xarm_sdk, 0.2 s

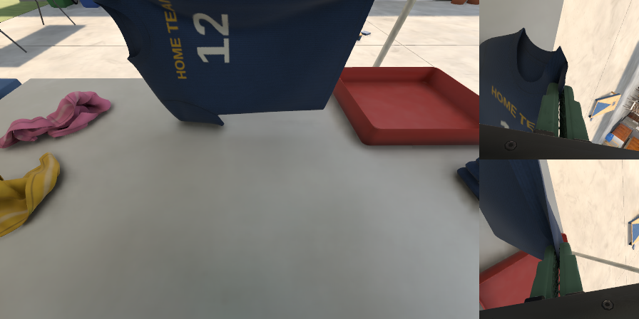R 664 -217 306, 71 1 -70, 70 1 71, 4. L 662 211 307, 72 0 -70, 70 1 72, 4. Base. Head 0 50. Camera 238 0 363, 64 0 -77, 0 -100 0
right.set_servo_cartesian([664.2, -217.0, 305.6, 134.5, 0.0, 90.9])
right.set_gripper_position(31)
left.set_servo_cartesian([661.8, 210.9, 306.7, 134.2, 0.4, 90.3])
left.set_gripper_position(30)
base.move(0.0, 0.0, 0.0)
head.move(0.0, 50.0)

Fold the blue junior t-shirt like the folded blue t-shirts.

right.set_servo_cartesian([640.6, -217.8, 284.3, 136.7, 0.0, 90.9])
right.set_gripper_position(11)
left.set_servo_cartesian([638.7, 210.8, 285.4, 136.5, 0.4, 90.3])
left.set_gripper_position(13)
base.move(-0.1, -0.1, 0.0)
